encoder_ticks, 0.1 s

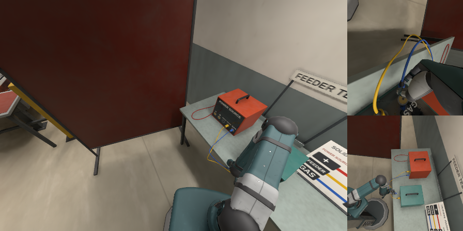R joints 27 63 130 -53 -94, 420 -220 862, 23 -79 -58, 67 55 -49, 5, tips 16 32 124, 16 58 125, 7 45 62. Torso joints 797. Base. Camera 18 188 1749, 67 13 -73, 19 -98 0
2352,2762,3525,1441,977,5,16,32,124,16,58,125,7,45,62,797,0,0,2048

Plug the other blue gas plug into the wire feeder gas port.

2354,2766,3520,1436,952,0,21,66,108,22,26,107,7,45,62,797,0,0,2048
